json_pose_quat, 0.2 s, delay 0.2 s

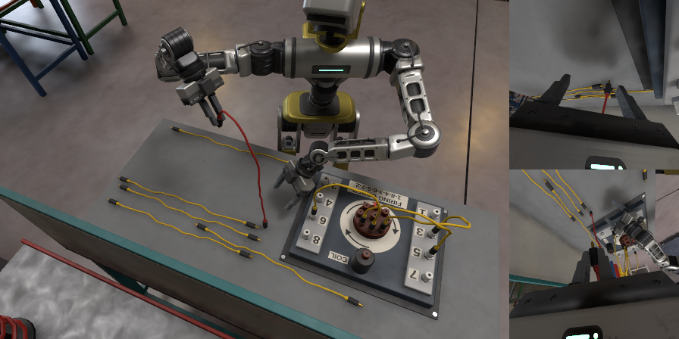R 365 -320 411, 32 38 -87, -77 64 0, 15. L 393 -140 76, 25 -52 -82, 90 44 0, 84. Base. Camera 985 -142 1033, -59 -9 -80, -7 100 -5
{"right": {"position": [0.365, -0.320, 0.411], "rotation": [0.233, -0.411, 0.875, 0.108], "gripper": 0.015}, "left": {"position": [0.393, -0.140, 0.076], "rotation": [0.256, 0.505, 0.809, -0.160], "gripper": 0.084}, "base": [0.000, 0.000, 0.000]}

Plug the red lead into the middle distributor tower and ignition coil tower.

{"right": {"position": [0.365, -0.320, 0.412], "rotation": [0.233, -0.411, 0.874, 0.109], "gripper": 0.000}, "left": {"position": [0.394, -0.144, 0.070], "rotation": [0.257, 0.505, 0.808, -0.160]}}
